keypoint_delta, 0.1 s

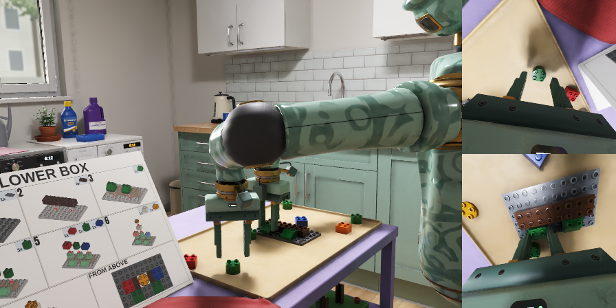R 89 366 1094, 0 100 0, 75 0 -66, 30. L -5 348 872, -1 100 -1, -100 -1 -6, 47. Base. Camera 401, 0 16 99, 100 3 0

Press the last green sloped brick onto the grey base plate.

R502502502522499480477499520 L500499500 B500500500
